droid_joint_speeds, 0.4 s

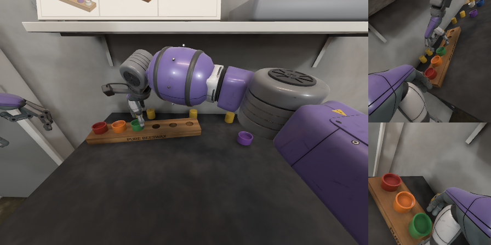R joints 135 -3 -88 65 -107 65 -140, 621 177 73, 0 0 -100, 84 53 0, 66, tips 15 6 124, 24 87 125, 6 87 125, -10 40 66. L joints 106 89 -47 96 109 -78 -26, 477 425 121, -1 0 -100, -81 58 0, 67, tips 15 -6 125, 24 -87 125, 6 -88 125, -10 -40 66. Torso joints 236. Base. Head 0 35. Camera 224 1 334, 82 0 -57, 0 -100 0

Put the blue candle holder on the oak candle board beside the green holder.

[0.07, 0.55, -0.01, 0.67, -0.04, 0.16, 0.30, 0.31, 0.000, 0.000, 0.000, 0.000, 0.000, 0.000, 0.000, 0.000, 0.000, 0.000, 0.000, 0.000, 0.00, 0.00, 0.00, 0.00, 0.01, 0.00, -0.01, 0.30, 0.000, 0.000, 0.000, 0.000, 0.000, 0.000, 0.000, 0.000, 0.000, 0.000, 0.000, 0.000, 0.000, 0.000, 0.000, 0.000, 0.00, 0.00]
